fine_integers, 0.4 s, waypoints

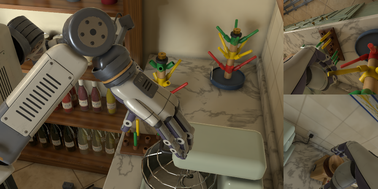R 618 -87 555, 0 0 -100, 100 0 0, 96, tips 15 -12 123, 21 106 124, 4 106 125, -13 107 122, -28 104 102. L 353 495 242, 87 22 -45, 18 70 69, 6, tips 15 -36 124, 24 -57 125, 6 -56 125, -10 -42 56, -22 -42 51. Base. Camera 740 -461 969, -28 72 -63, 93 36 -1
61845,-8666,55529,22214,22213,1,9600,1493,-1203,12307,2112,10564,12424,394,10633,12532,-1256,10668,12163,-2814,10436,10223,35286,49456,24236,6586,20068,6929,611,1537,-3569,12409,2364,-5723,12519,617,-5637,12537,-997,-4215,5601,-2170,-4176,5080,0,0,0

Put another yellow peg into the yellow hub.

61883,-8654,55507,22217,22214,-2,9600,1492,-1200,12307,2112,10562,12425,393,10631,12533,-1256,10666,12164,-2814,10435,10224,35566,49894,23666,6590,20072,6936,0,1627,-4664,12054,2269,-5213,12343,585,-5058,12293,-1046,-4165,5615,-2129,-4177,5074,2,-5,-2
